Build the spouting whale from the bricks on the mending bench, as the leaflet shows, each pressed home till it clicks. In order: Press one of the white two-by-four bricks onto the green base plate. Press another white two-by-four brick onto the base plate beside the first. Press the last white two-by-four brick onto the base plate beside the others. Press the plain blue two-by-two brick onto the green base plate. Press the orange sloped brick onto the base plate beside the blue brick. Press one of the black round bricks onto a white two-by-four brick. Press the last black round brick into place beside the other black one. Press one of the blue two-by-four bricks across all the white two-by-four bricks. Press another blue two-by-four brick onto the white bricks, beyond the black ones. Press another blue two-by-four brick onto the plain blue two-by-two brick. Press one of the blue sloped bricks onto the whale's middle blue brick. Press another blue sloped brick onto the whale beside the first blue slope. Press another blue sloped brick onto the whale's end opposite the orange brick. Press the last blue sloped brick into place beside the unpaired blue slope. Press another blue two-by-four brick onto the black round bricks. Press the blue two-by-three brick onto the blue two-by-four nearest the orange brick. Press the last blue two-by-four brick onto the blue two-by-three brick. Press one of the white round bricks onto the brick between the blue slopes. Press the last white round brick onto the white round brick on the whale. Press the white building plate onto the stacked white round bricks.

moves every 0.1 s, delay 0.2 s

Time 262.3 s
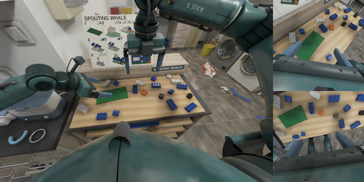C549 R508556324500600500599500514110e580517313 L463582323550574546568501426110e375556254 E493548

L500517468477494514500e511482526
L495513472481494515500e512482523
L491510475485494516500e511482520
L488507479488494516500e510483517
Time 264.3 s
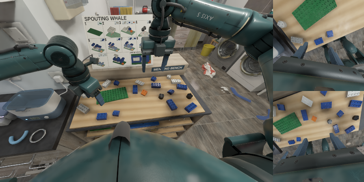C549 R524563336500600499599500511074e592523309 L456577311504600507586500449061e386533277 E493548

R543520530 L493469548504499498500
R543521530501502499500 L492473550504498498500e513489511
R541522529501502499500 L492482552504498498500e516490513
R541524529500502500500 L492491555504499498500e517495514
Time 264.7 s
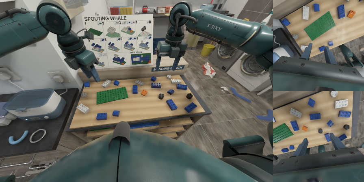C549 R542571349500600500600500509074e602529305 L453563330507599512587500451042e391528281 E493548

R540527528500502500500 L492506554504499498500e517504515
R539529528500502500500 L493522550504498498500e515510513
R536533525500502500500e504509497 L494538540505498498500
R534535523501502500500e502511500 L495548530505499498500
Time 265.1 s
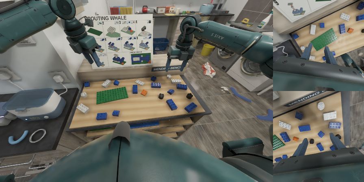C549 R558582361499600499600501506074e605533303 L450564352510598517588499453042e398528287 E493548

R527535519501502499500e501512500 L497554521505499498500
R519535513501502499500 L499555514504498498500
R510530508 L499552508504498498500
R505522504500501500500 L499545505504499498500
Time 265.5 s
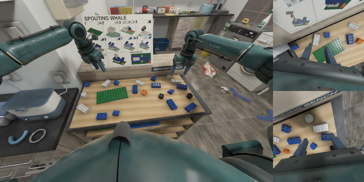C549 R569595368500600500600500503074e606537303 L448582362512597523589499454042e399535288 E493548

R501513501 L500533502504499498500
R500507500 L501523501
L501514500
L501508500501500500500
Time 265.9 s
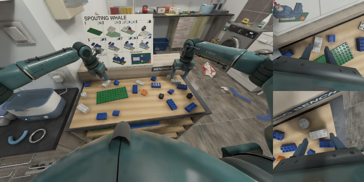C549 R571603370500600500600500502074e605541303 L448600364514595528590499456042e398546287 E493548

L500503500
hold
R500500500
hold
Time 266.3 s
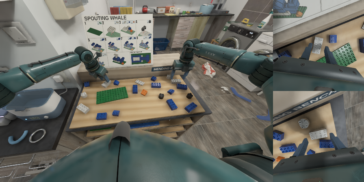C549 R571603370500600500600500502074e605541303 L448602364514595529590500456042e398547287 E493548

L500501500500500500496
L499505500
L499510501499500501500
L499514501
L500515501
L500512500
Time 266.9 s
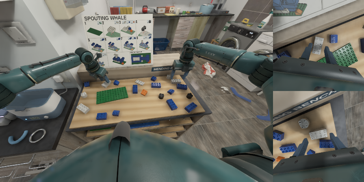C549 R571603370500600500600500502074e605541303 L448604364514595528590500456042e398548287 E493548

L500507500
L500504500
hold
L500500500
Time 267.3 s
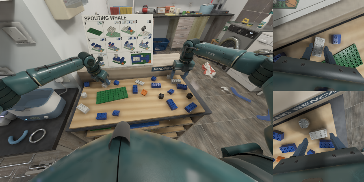C549 R571603370500600500600500502074e605541303 L448609364514595528590500456038e399550287 E493548

hold
hold
L500500500500500500462
hold
hold
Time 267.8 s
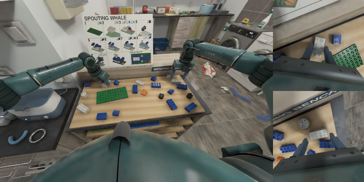C549 R571603370500600500600500502074e605541303 L448609364514595528590500456038e399550287 E493548

hold
hold
hold
L500497500
L500491500
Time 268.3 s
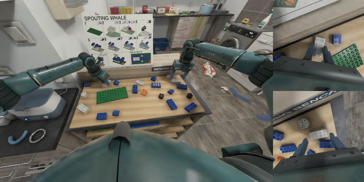C549 R571603370500600500600500502074e605541303 L448609364514595528590500456030e399550287 E493548

L502486499501503500500
L506485496500508500500
L512485492500513500500
L518487488500517500500e499491501
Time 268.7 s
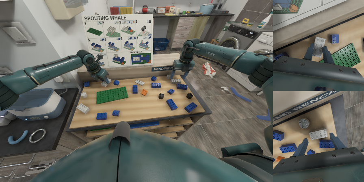C549 R571603370500600500600500502074e605541303 L449605364514595528588500453030e399549287 E493548

L522490485500518500500e500493501
L523493484499518500500
L524495484499518499500
L525497484500518499500
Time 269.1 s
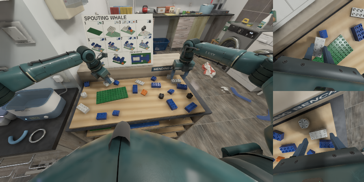C549 R571603370500600500600500502074e605541303 L456600359520595524575501433030e398546287 E493548

L524499484500519500500
L523501484500519500500
L519503486500518500500
L516505488499518500500
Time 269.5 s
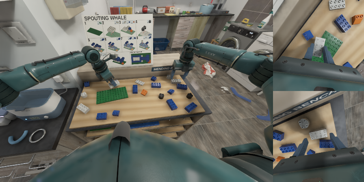C549 R571603370500600500600500502074e605541303 L467599351527595516551500414030e401547289 E493548

L511506492499516500500
L506506495500513500500
L503507498500508500500
L501508499
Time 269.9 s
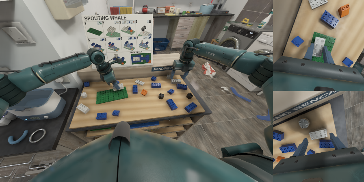C549 R571603370500600500600500502074e605541303 L473601347530595509530500405030e403549290 E493548

L500508500
L499506500
L499504500
hold
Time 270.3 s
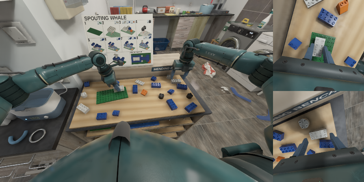C549 R571603370500600500600500502074e605541303 L473604347530595508527500404030e403550290 E493548

hold
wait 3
R500506501501500500496 L500501501501500500500
R500512503501501501500 L500503501
R500515502 L500506500
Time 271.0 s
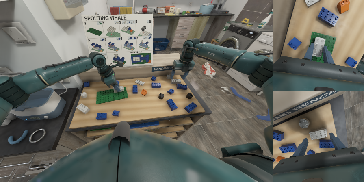C549 R571604370500600500600500502071e605542303 L473605348530595509528500404030e403551290 E493548

R500514501 L500508500
R500512500 L497516498499500502500e502502501
R500507500 L495523495497501504500
R500504501 L494524495
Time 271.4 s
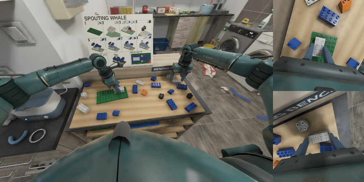C549 R571609371499600501600501501070e604544304 L473607348530595509528501404030e403552290 E493548

L495521496
L498512498498500502500
L500503500499500500500
L501501500500500500500
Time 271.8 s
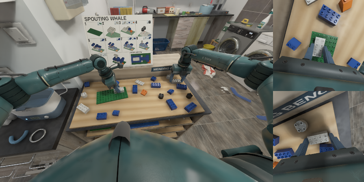C549 R571611371499600501600501501070e604544304 L472608348529595509527501404030e403551291 E493548

hold
hold
hold
R500500500500500500460 L500500501500500500540
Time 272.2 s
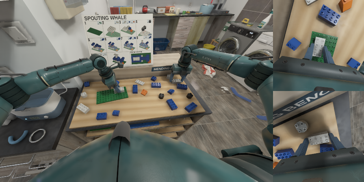C549 R571611371499600501600501501070e604544304 L473607348529595509527501404030e403551290 E493548

R500501500500500500460 L500500501500500500540
R500501500500500500460 L500499500500500500540
R500500500500500500490 L499498499500499500535
R500495500500500500490 L494497497499495502500
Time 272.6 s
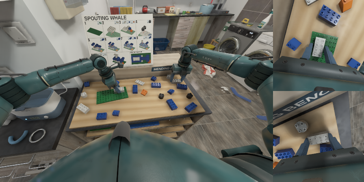C549 R571611371499600501600501501062e604544303 L473607348529595509527500404048e404551290 E493548

R498488499500500500490 L488497493499490504500
R490482497500499500500 L480495487498486505500
R478479493500498500500 L473494481497484505500
R464481489500497500500 L464492475497483506500
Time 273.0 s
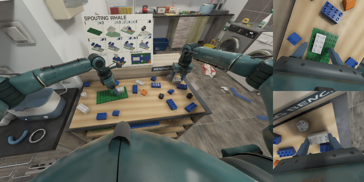C549 R570606370499600501600501501062e604543303 L468606344524597511539500408074e400549288 E493548

R455484486500496500500 L459491471496483506500e470488476
R451488485500496500500 L457491469496483506500e470488473
R450490484500496500500 L456492468495483506500e471488471
R450492484500497500500e481495512 L456493468495483505500
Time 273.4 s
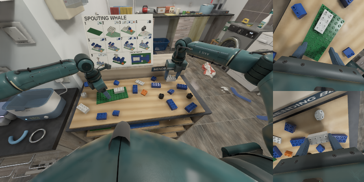C549 R552600365499600501600501507062e601540306 L452602333513599510561500421074e388545278 E493548

R449493484500497500500 L457495468495483505500
R449495484500496500500 L462498471494483504500
R449496484500496500500 L467502475494483504500
R450496485500497501500 L477507482495486503500
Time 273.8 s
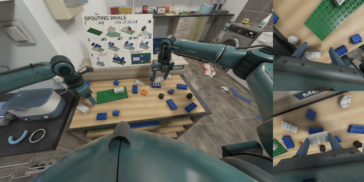C549 R534597358500600501599500511062e594539310 L436600321505600507577500436074e380542268 E493548

R450497484500497501500 L485510488496491502500
R449499484500496500500 L493509494498495501500
R449499484500496500500 L497506499499498501500
R449500484500497500500 L500503500
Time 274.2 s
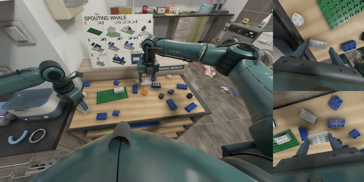C549 R510595350500600501599500517062e578538316 L427603314501600501587499451074e375542260 E493548

R450501484500497501500
R452503484500496500500
R456504485500496500500
R464505488500496500500
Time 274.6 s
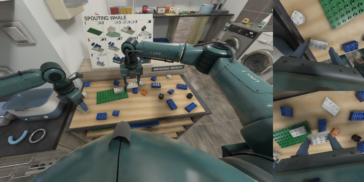C549 R489596343500600501598500522062e561539319 L427604314500600500587500451074e375543260 E493548

R471506491500497501500
R480508494500497501500
R488509496
R495509498500499500500
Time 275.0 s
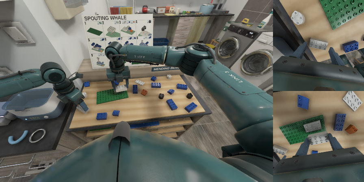C549 R477598339499600501597500526062e551540319 L427604314500600500587500451074e375543260 E493548

R499509500
R500507500
R500505500
hold
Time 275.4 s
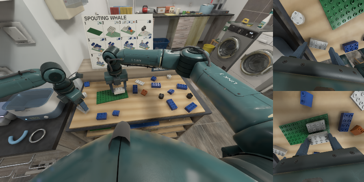C549 R475602339499600501596500527062e548542318 L427604314500600500587500451074e375543260 E493548

hold
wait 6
R500506500 L500504500500500500496
R500511500499500500500 L500508500
R500512500 L500510501
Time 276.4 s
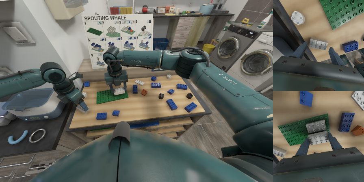C549 R475602339499600501596500527062e548543318 L427604314500600500587500451074e375543260 E493548

R499509502 L500510501
R499509502 L500509500
R500510500 L500507499
R502514499500500499500 L500505500
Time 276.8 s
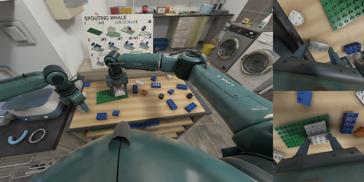C549 R475607339500600500596501527062e547545318 L427608314500600500587500451070e375544260 E493548

R504520499500500498500 L500504500
R505521499
R504518499
R502510500
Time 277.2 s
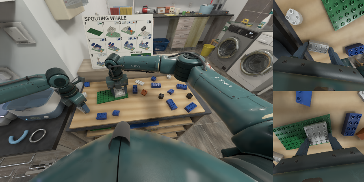C549 R475609340499600500596501527062e547546318 L427610314500600500587500451070e375545261 E493548

R500503500499500499500
R500501500
hold
hold
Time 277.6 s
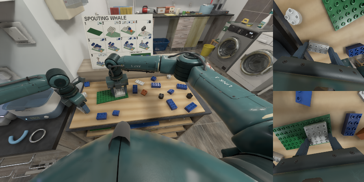C549 R475609339499600500596501528062e547546318 L427610314500600500587500451070e376545260 E493548

R500501500500500500500
hold
hold
R500501500500500500510 L500501500500500500460
R500500500500500500508 L500500500500500500460
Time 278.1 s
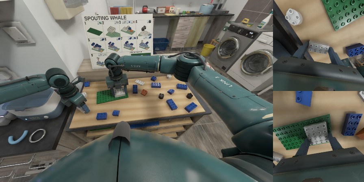C549 R475609339499600500596501528062e547546318 L427610314500600500587500451070e376545260 E493548

L500500500500500500460
R500497500 L500499500500500500490
R500490500 L500495500500500500490
R502483501500501500500 L501488501500501500490
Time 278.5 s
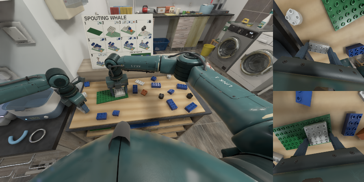C549 R475609339499600500596501528070e547546318 L427610314500600500587500451062e376545260 E493548

R510480505500505500500 L505481504500505500500
R519481511499510500500 L511477508500510500500
R530485519499514500500 L520477515500514500500
R538489523500516500500 L528480521500516500500
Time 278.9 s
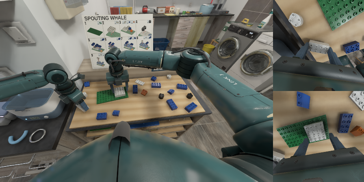C549 R479601341499600500598501521070e551542319 L429603315501600500584500445062e376543262 E493548

R542493524500517500500 L532484525500517500500e523491534
R544495525500518500500 L534488526500518500500
R543497525500518500500 L535492526501517500500
R543499525500517500500 L535495525501517500500
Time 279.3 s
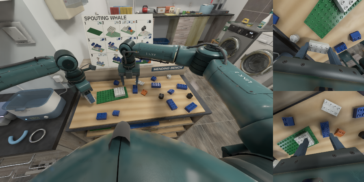C549 R496598351499600500600501496070e563540319 L442596325500600500568500426062e385540276 E493548

R543501525500517499500 L533498525500517500500
R543502525500517499500 L530501523500517500500
R542504525500518500500 L525505519501517500500
R542505524500518500500 L519508515501516500500
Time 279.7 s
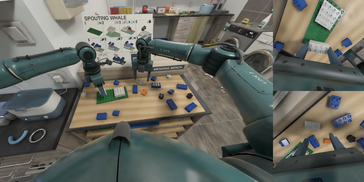C549 R511597361500600500597500474070e572540318 L454595334500600500550500413062e395540285 E493548

R537507522500517500500 L512510509500513500500
R531509518501516500500 L506510505500510500500
R522512513501513500500 L502510502
R514512508500510500500 L501509500
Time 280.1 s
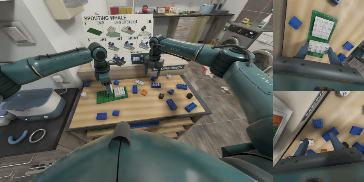C549 R529600372499600500585501448070e580541316 L461598340500600500529500404062e404542292 E493548

R506509504 L500507500
R501506501500502499500 L500505500
hold
R500501500
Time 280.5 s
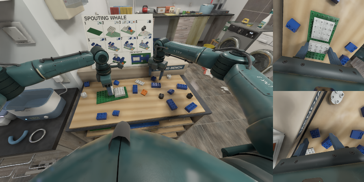C549 R533604374500600500580500440070e580543316 L462602340500600500528500404062e405543292 E493548

hold
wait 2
R500500500500500500468 L500506500
R500501500 L500511500
R500502501 L501512500
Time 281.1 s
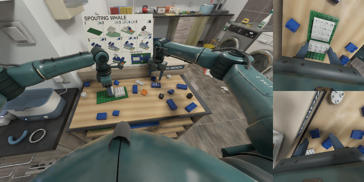C549 R533605374500600500580500440065e580543316 L462602340500600500528500404062e405544292 E493548

R500502502 L502510500
R499502503 L502509500
R499502504 L500509500e500500500
R499502506500499501500 L498514499499501500500
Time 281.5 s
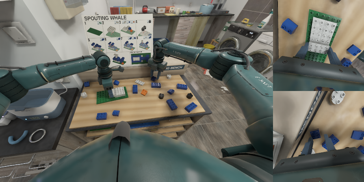C549 R533605375500600500580500440038e579544316 L462607340500600500528500404062e405546292 E493548

R499502508 L497520497498501501500
L496522496
R499504504 L497521496
R499507502 L498514498499500501500
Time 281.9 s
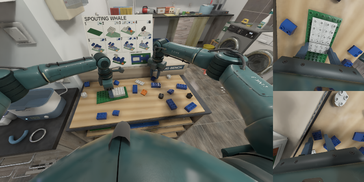C549 R532606378499600501581501441038e577544317 L462608341500600500527500404062e405546293 E493548

R499509502 L499506500500500500500
R500508501 L500504500
R500505501
hold
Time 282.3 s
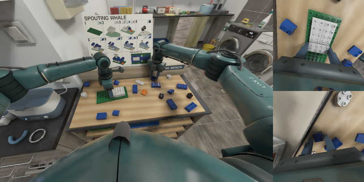C549 R532608377499600500581501441038e576545317 L462607340501600501527500404062e405546292 E493548

hold
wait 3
L499500500
L499497501
hold
